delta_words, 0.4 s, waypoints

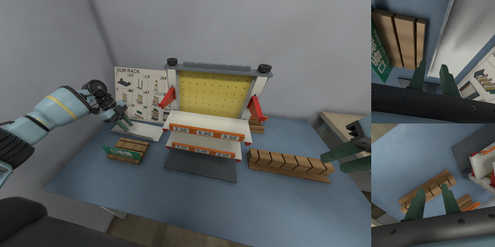R 350 260 145, -13 98 17, -86 -20 48, 32. L -287 437 439, 41 90 -11, 27 0 96, 28. Base. Head 12 43. Camera 522, 0 69 73, 100 0 0

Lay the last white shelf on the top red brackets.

R right 0 L right 1 down 50 away 1 tipaway 0
